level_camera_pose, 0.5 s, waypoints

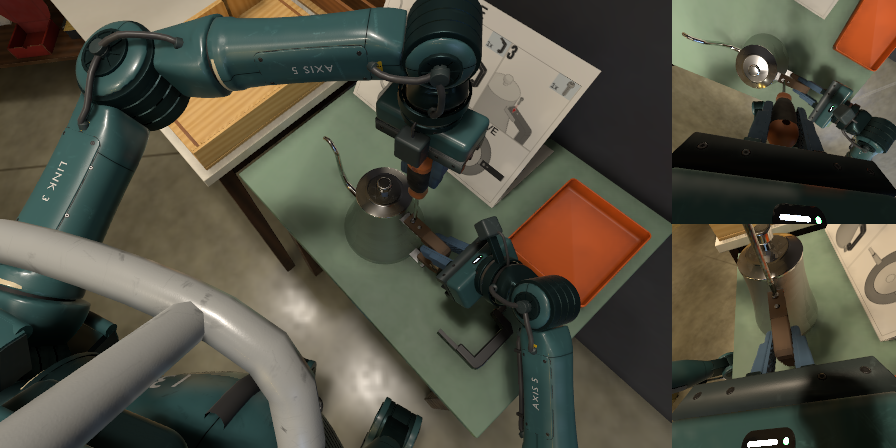R 94 660 238, -52 61 60, 75 0 66, 22. L 61 469 275, 0 100 0, 79 0 -61, 31. Base. Camera 782, -10 91 40, 99 11 0
R524665309448561560575500566022 L515617319500600500579500439031 B500500500

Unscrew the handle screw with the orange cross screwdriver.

R524665309448561560576500565000 L515617319500600500473500404000
